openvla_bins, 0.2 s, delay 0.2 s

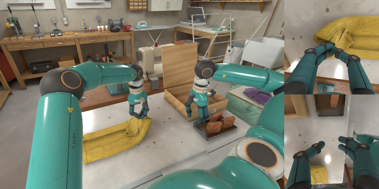R 230 106 673, 0 85 53, 40 48 -78, 35, tips 0 -27 145, 12 25 146, -12 25 147. L -11 105 732, 9 82 56, -90 30 -30, 0, tips 0 6 145, 12 -3 146, -12 -4 147. Base. Camera 1424, 0 -85 -53

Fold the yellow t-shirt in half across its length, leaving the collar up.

128 128 128 128 128 128 70 128 128 128 128 128 128 128 128 128 113 125 118 137 137 113 0 128 128 128 128 128 128 128 128 128 128 128 128
